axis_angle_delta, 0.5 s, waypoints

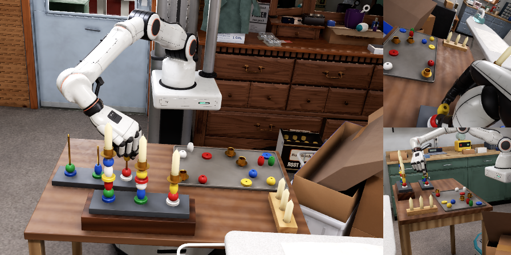R 658 -220 123, -22 12 -97, 43 90 1, 8, tips 22 45 176, 23 84 178, 10 63 89, -15 60 80, -31 60 72. Camera 1935 -219 874, -88 14 -45, 12 99 8

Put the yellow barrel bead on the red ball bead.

position: 0.0 0.0 -2.9; gripper: 0.0; thumb: 0.3 1.1 -0.3; index: 0.1 -1.0 -0.3; middle: -0.1 0.1 0.0; ring: 0.0 0.0 0.0; little: 0.1 0.0 0.0
